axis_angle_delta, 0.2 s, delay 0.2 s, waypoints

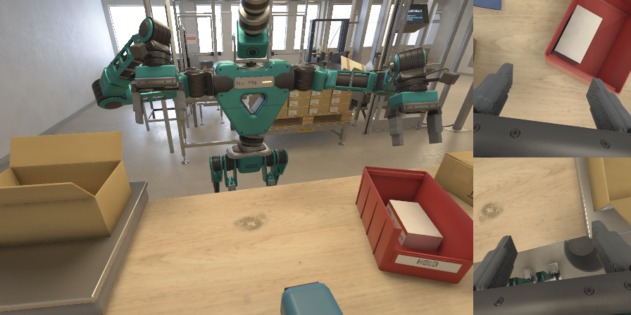R 410 -317 268, 45 -4 -89, -8 -100 0, 94. L 527 332 194, 49 -4 -87, -9 -100 -1, 92. Camera 990 -219 443, -87 14 -47, 17 99 -2

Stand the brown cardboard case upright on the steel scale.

done
